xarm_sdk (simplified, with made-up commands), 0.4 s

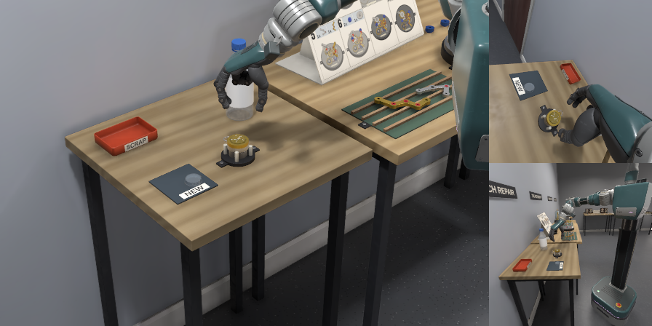R 482 -286 133, -1 0 -100, 98 -18 -1, 54, tips 15 14 124, 24 82 125, 6 83 125, -10 40 66, -21 39 59. Base. Camera 275 1134 946, 12 -82 -56, -99 -14 -1
arm.set_servo_cartesian([481.7, -285.6, 133.3, -179.3, 0.4, 79.6])
arm.set_gripper_position(475)
arm.move_thumb(15.1, 13.7, 124.3)
arm.move_index(23.6, 81.6, 125.3)
arm.move_middle(6.1, 83.0, 125.2)
arm.move_ring(-10.0, 40.0, 65.5)
arm.move_little(-21.3, 39.5, 59.4)
base.move(0.0, 0.0, 0.0)

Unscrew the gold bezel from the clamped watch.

arm.set_servo_cartesian([482.0, -285.4, 126.9, -179.3, 0.7, 74.4])
arm.set_gripper_position(518)
arm.move_thumb(15.1, 10.1, 124.3)
arm.move_index(23.6, 83.3, 125.2)
arm.move_middle(6.0, 83.9, 125.4)
arm.move_ring(-10.0, 40.0, 66.5)
arm.move_little(-21.0, 39.6, 59.9)
base.move(-0.1, 0.0, 0.0)
